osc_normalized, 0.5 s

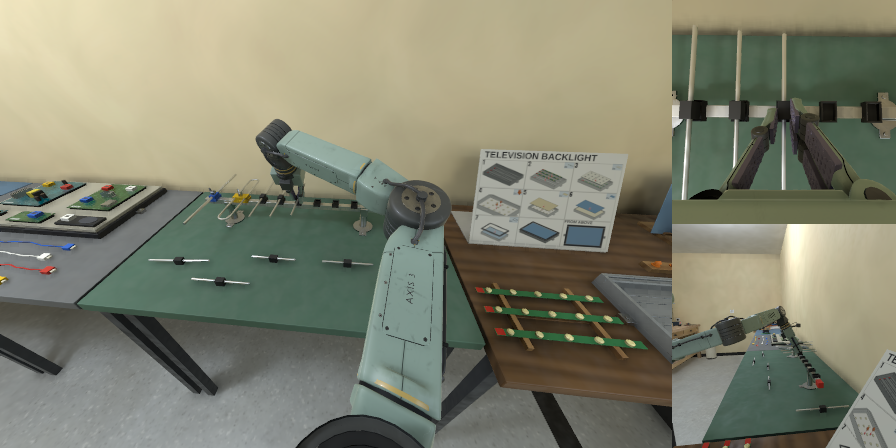R 843 303 126, 46 7 -88, 14 -99 0, 15. Base. Camera 240 21 505, 77 19 -61, 24 -97 0

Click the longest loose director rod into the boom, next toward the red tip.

[0.018, 0.002, -0.102, -0.008, 0.022, -0.001, 1.00, 0.000, 0.000, 0.000]
